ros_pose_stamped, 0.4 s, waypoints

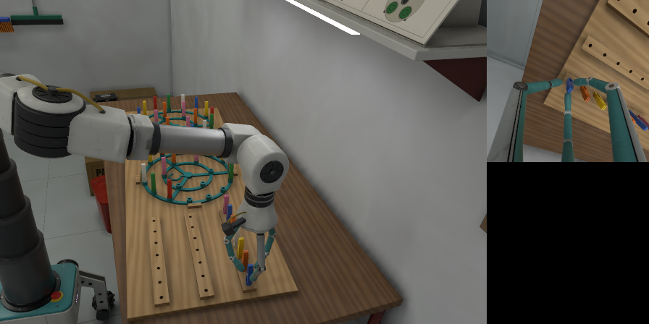R 649 -516 76, 0 0 -100, 1 100 0, 27, tips 0 -20 199, 18 10 199, -17 10 200. Base. Camera 436 -1111 769, 24 81 -54, 97 -24 7
pose: {position: {x: 0.6485, y: -0.5161, z: 0.0762}, orientation: {x: -0.003, y: -1.000, z: 0.000, w: 0.001}}
gripper: {position: 0.0275}
thumb: {thumb_x: 0.0000, thumb_y: -0.0201, thumb_z: 0.1995}
index: {index_x: 0.0175, index_y: 0.0102, index_z: 0.1994}
middle: {middle_x: -0.0173, middle_y: 0.0102, middle_z: 0.1995}
base: {forward: 0.0000, left: 0.0000, turn_left: 0.000}

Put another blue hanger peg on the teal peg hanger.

pose: {position: {x: 0.6487, y: -0.5162, z: 0.0763}, orientation: {x: -0.003, y: -1.000, z: 0.000, w: 0.001}}
gripper: {position: 0.0022}
thumb: {thumb_x: 0.0000, thumb_y: -0.0200, thumb_z: 0.1994}
index: {index_x: 0.0055, index_y: 0.0033, index_z: 0.1968}
middle: {middle_x: -0.0054, middle_y: 0.0033, middle_z: 0.1969}
base: {forward: 0.0000, left: 0.0001, turn_left: 0.000}
